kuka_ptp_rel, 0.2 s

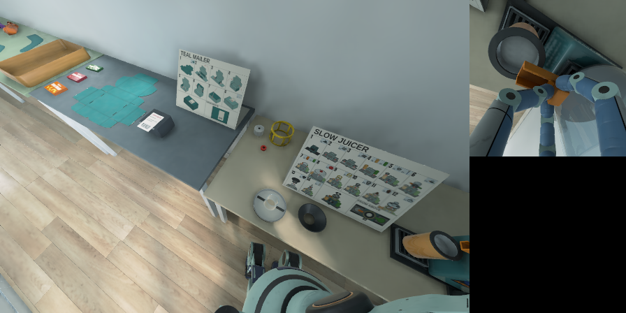R joints 62 22 101 4 46 42, 210 -462 953, -4 -14 -99, -26 -96 14, 11, tips 0 1 143, 18 10 144, -17 9 144. Torso joints 228. Base. Camera 42 226 1462, 52 12 -85, 23 -97 0

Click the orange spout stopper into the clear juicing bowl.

PTP_REL {A1 -0.04, A2 0.65, A3 0.21, A4 0.06, A5 -0.82, A6 -0.04}
GRIP(24.4)
